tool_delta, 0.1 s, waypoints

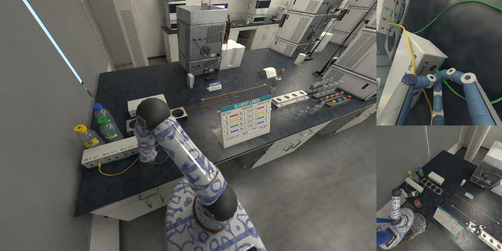R -263 746 427, -27 73 63, 29 69 -67, 0, tips 0 -3 138, 10 3 143, -10 2 143. Base. Camera 795, 0 75 66, 100 0 0

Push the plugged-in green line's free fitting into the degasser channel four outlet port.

R500498501500501500518t500512491i472487477m529487476 B500500500
